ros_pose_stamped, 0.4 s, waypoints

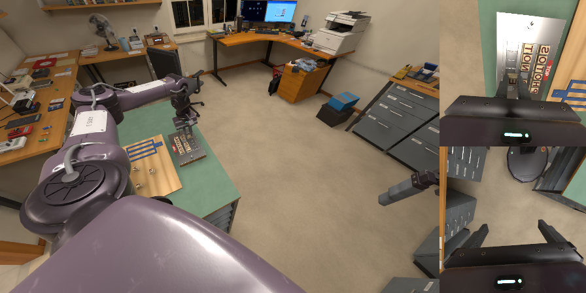R 388 -218 380, 0 0 -100, 0 100 0, 110. L 485 514 84, 0 0 -100, -89 46 0, 18. Base. Head 35 50. Camera 120 46 661, 52 37 -77, 57 -82 0
right_pose: {position: {x: 0.3881, y: -0.2176, z: 0.3795}, orientation: {x: 0.000, y: -1.000, z: 0.000, w: 0.001}}
right_gripper: {position: 0.1100}
left_pose: {position: {x: 0.4852, y: 0.5140, z: 0.0842}, orientation: {x: -0.519, y: 0.855, z: -0.001, w: 0.001}}
left_gripper: {position: 0.0180}
base: {forward: 0.0000, left: 0.0000, turn_left: 0.000}
head: {pan: 0.612, tilt: 0.873}

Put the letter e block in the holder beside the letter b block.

right_pose: {position: {x: 0.3871, y: -0.2173, z: 0.3800}, orientation: {x: 0.000, y: -1.000, z: 0.000, w: 0.000}}
left_pose: {position: {x: 0.4898, y: 0.5123, z: 0.0755}, orientation: {x: -0.519, y: 0.854, z: -0.001, w: 0.003}}
left_gripper: {position: 0.0103}
base: {forward: 0.0001, left: 0.0002, turn_left: 0.001}
head: {pan: 0.598, tilt: 0.873}
